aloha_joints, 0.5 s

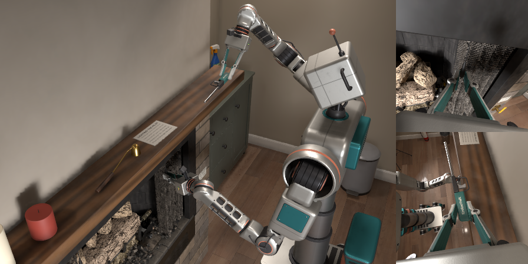R joints 116 14 -60 67 -115 127 -70, 525 -13 1462, 11 50 -86, 99 2 14, 28. L joints 12 7 -1 107 -164 56 144, 700 225 999, 90 -35 -28, -36 -93 0, 14. Torso joints 370. Camera -143 1505 2221, 40 -74 -54, -88 -47 0
[0.212, 0.118, -0.019, 1.862, -2.854, 0.974, 2.506, 0.10, 2.027, 0.252, -1.043, 1.174, -2.004, 2.219, -1.223, 0.19, 0.370]

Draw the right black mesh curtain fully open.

[0.252, 0.116, -0.085, 1.818, -2.770, 0.986, 2.435, 0.00, 2.026, 0.252, -1.042, 1.174, -2.004, 2.218, -1.223, 0.00, 0.370]
